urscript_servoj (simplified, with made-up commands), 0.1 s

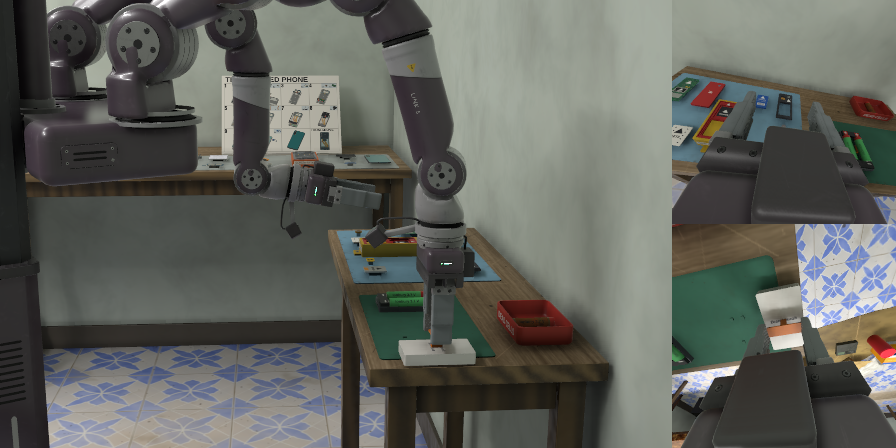R joints 42 54 27 82 -2 17 -13, 360 -462 42, -1 -1 -100, -46 -89 1, 47. L joints -27 52 52 77 1 -80 0, 526 -49 145, 88 -44 -19, -45 -89 0, 76. Torso joints 792. Base. Camera -394 -1396 467, 52 83 -22, 85 -53 0
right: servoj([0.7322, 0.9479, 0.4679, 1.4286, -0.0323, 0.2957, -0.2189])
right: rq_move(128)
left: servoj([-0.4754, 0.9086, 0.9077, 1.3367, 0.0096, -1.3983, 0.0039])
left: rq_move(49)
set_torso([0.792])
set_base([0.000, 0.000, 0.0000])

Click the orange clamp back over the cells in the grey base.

right: servoj([0.7201, 0.9322, 0.4702, 1.4416, -0.0329, 0.2964, -0.2061])
right: rq_move(155)
set_base([0.000, 0.000, 0.0001])
